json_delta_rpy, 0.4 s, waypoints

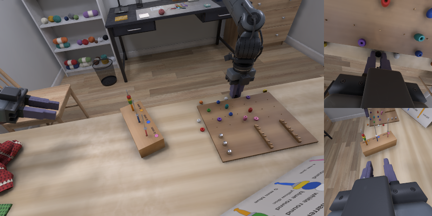R 210 -225 191, 6 85 -52, 100 -7 0, 30. L 193 436 14, 0 0 -100, -14 -99 0, 16. Base. Camera 648 17 512, -70 14 -70, 29 95 -10

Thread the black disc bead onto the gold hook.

{"left": {"position": {"x": 0.0, "y": 0.0, "z": 12.0}, "grip": 0.00}}
